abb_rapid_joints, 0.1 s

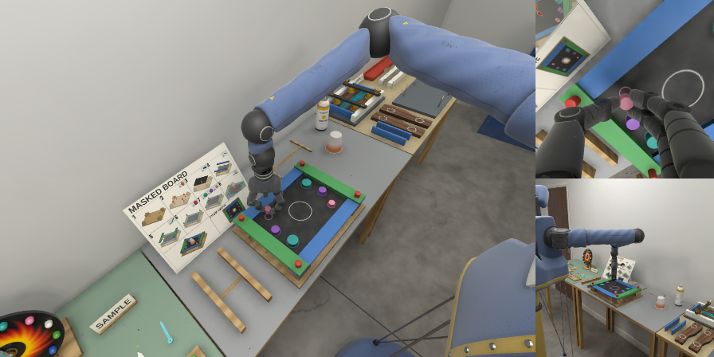R joints 92 36 -110 106 -71 -4 -58, 719 -171 1007, 1 1 -100, -80 -60 -1, 12, tips 0 -19 176, 15 16 178, -15 16 178. Torso joints 892. Base. Camera 375 257 1773, 41 -53 -74, -83 -55 -7
MoveAbsJ [92.3,36.3,-109.7,106.2,-71.3,-3.8,-58.1], vmax, fine, tool0;
g_MoveTo 12.0;
Set_thumb [0.0,-18.5,175.6];
Set_index [15.2,16.3,177.6];
Set_middle [-15.2,15.7,177.8];
Set_torso [892.3];
Set_base [0.0,0.0,0.0];

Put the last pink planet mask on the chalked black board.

MoveAbsJ [92.0,36.3,-109.7,106.0,-71.0,-4.0,-58.2], vmax, fine, tool0;
g_MoveTo 0.0;
Set_thumb [0.0,-6.0,170.5];
Set_index [15.2,5.4,173.7];
Set_middle [-15.2,5.0,173.9];
Set_base [0.1,0.0,0.0];
